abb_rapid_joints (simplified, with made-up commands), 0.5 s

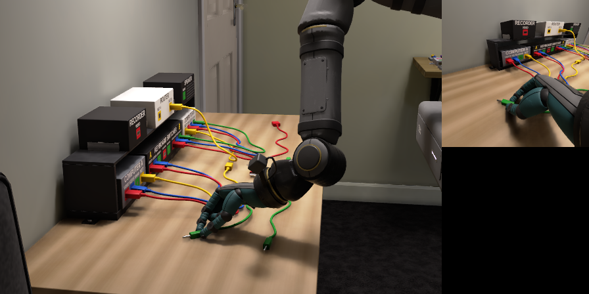R joints 10 71 33 112 29 -67 28, 521 133 771, 59 42 -69, 58 -82 -1, 0, tips 14 31 103, 13 48 104, 5 37 53. Torso joints 580. Base. Camera 335 1009 1165, 17 -95 -28, -98 -17 -1
MoveAbsJ [9.7,71.0,32.7,112.3,28.7,-67.4,27.5], v10, fine, tool0;
g_MoveTo 0.0;
Set_thumb [13.5,31.3,103.4];
Set_index [13.5,48.4,104.2];
Set_middle [5.4,37.4,52.8];
Set_torso [580.4];
Set_base [0.0,0.0,0.0];

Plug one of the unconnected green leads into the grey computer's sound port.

MoveAbsJ [13.2,64.9,36.1,115.9,35.2,-68.3,25.7], v80, fine, tool0;
Set_thumb [13.1,36.4,102.4];
Set_index [14.5,44.5,103.2];
Set_middle [5.4,37.5,52.8];
Set_base [-0.1,0.0,0.0];
